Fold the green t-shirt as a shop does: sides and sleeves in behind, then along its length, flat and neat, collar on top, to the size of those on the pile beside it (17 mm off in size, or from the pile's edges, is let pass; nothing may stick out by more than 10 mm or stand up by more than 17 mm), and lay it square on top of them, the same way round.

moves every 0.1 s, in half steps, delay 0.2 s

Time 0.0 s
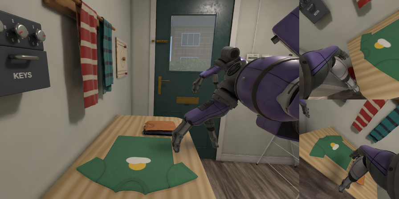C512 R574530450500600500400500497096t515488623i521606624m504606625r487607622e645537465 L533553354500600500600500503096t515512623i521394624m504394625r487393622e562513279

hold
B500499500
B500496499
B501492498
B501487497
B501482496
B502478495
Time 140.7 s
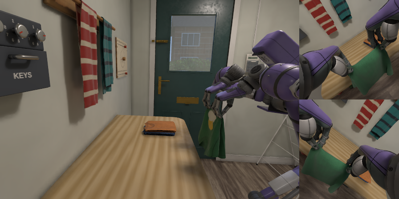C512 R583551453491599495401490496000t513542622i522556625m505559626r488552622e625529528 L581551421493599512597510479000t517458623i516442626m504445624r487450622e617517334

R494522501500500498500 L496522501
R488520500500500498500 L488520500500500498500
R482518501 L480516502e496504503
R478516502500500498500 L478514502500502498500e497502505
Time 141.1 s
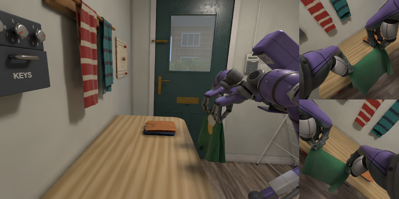C512 R583556453492599494400491496000t513542622i522556625m505559626r488552622e625532528 L581557421494599512597508479000t517458623i516442626m504445624r487450622e616520334

R478512502500500498500 L478512502
R478512502 L478514500500500498500
R476512501502500498500 L476512501
R474510501501500496500 L474510503499500496500
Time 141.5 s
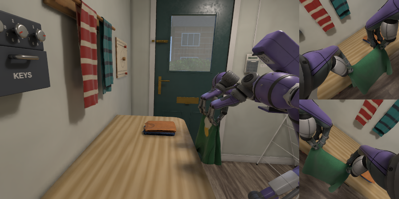C512 R578560453493600494400493496000t513542622i522556625m505559626r488552622e625535528 L576560421496599512597507478000t517458623i516442626m504445624r487450622e616522335

R474510501 L472510501499500496500
R474510503499500496500 L472510501499500496500
R474508503 L474508503499500496500
R472508501499500496500 L474508503499500496500
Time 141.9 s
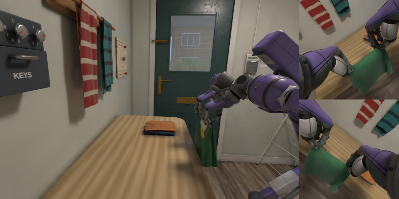C512 R573562454496600495400495495000t513542622i522556625m505559626r488552622e623536527 L571562421498599511597504478000t517458623i516442626m504445624r487450622e614523336

R472508501499500496500 L474508501
R474510501501500496500 L474510501500500498500
R476510501 L476510503499500496500
R476510503500500498500e497498496 L476510503
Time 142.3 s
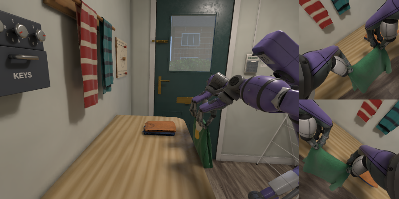C512 R567564454499600494400499495000t513542622i522556625m505559626r488552622e622537525 L565564422501599511598502478000t517458623i516442626m504445624r487450622e612525338

R478510502 L476510501500500498500
R478510502500500498500 L478512500500500498500
R480512500502500498500 L480512502
R480512502 L480512502500500498500e494498511
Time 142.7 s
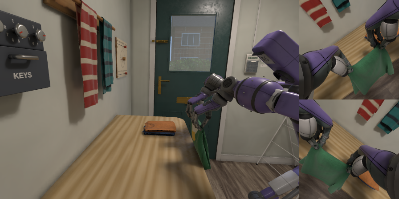C512 R563566454501600494400501495000t513542622i522556625m505559626r488552622e621537524 L560566422503599510598499478000t517458623i516442626m504445624r487450622e611526341

R480512502500500498500 L480512502
R482512501499500496500 L482512501500498498500
R482512501 L482514501
R484512501 L482512500500500498500
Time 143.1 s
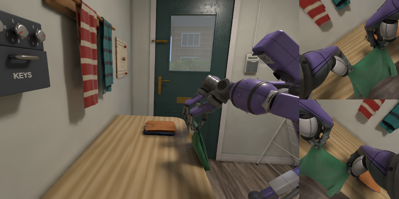C512 R558569455503600495400503495000t513542622i522556625m505559626r488552622e620539522 L556568422505599510598498478000t517458623i516443626m504445624r487450622e609526343

R484512501500500498500 L484512501
R484512501 L486510501500500498500
R484512501 L486510501
R486512501 L486510501500500498500
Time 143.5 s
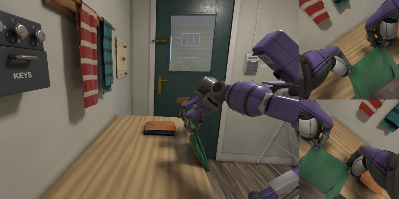C512 R555571455505600495400504495000t513542622i522556625m505559626r488552622e619540520 L553571423506599510598496478000t517458623i516443626m504445624r487450622e608528344

R488510500500500498500 L486512503
R488510500 L488510502
R488510500 L488510500
R490510500 L488508500500500498500
